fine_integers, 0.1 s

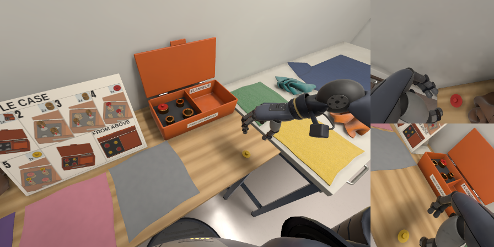R 383 -289 984, 1 0 -100, 64 77 0, 47, tips 15 16 125, 24 78 126, 6 78 126, -10 40 66, -21 39 60. L 380 743 1008, -1 -1 -100, -70 -71 1, 26, tips 15 -26 124, 24 -67 126, 7 -68 126, -10 -40 66, -22 -39 60. Base. Head -8 50. Camera 126 -10 1385, 64 -9 -77, -14 -99 0
38327,-28929,98431,10586,29518,0,4689,1527,1588,12471,2400,7761,12583,620,7793,12599,-974,4025,6566,-2093,3947,5965,37952,74333,100782,28952,-11924,-120,2596,1539,-2634,12433,2367,-6695,12563,657,-6765,12572,-988,-4042,6607,-2166,-3910,5962,0,0,0,-1385,8740

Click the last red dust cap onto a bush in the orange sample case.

38336,-28941,98420,10586,29524,-3,4682,1523,1598,12471,2391,7803,12579,625,7825,12599,-980,4016,6552,-2104,3949,5938,39728,75321,97866,29049,-11964,-23,2596,1528,-2648,12430,2369,-6688,12564,661,-6746,12589,-990,-4045,6621,-2148,-3910,5964,2,-3,2,-1376,8733
